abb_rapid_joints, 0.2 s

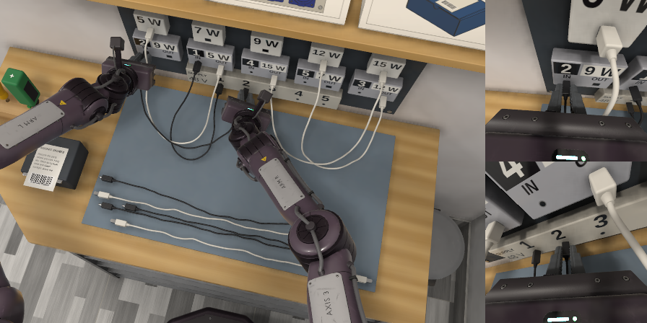R joints 66 -8 -121 29 -8 -21 -37, 742 48 94, 81 19 -55, 0 -94 -34, 13. L joints 82 43 -114 70 -11 -20 -69, 742 302 184, 81 0 -59, 0 -100 0, 13. Torso joints 838. Base. Camera 149 -68 1202, 35 7 -93, 21 -98 0
T_ROB_R: MoveAbsJ [66.4,-8.0,-121.4,29.2,-7.8,-20.6,-37.3], vmax, fine, tool0;
T_ROB_R: g_MoveTo 12.8;
T_ROB_L: MoveAbsJ [81.5,43.4,-114.2,69.8,-10.9,-20.1,-68.6], vmax, fine, tool0;
T_ROB_L: g_MoveTo 12.8;
Set_torso [837.9];
Set_base [0.0,0.0,0.0];

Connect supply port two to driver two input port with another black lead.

T_ROB_R: MoveAbsJ [64.0,-11.7,-121.6,20.3,-6.7,-16.6,-38.2], vmax, fine, tool0;
T_ROB_R: g_MoveTo 0.0;
T_ROB_L: MoveAbsJ [80.9,41.8,-114.0,66.7,-9.9,-19.2,-68.6], vmax, fine, tool0;
T_ROB_L: g_MoveTo 0.0;
Set_base [0.2,0.0,0.0];
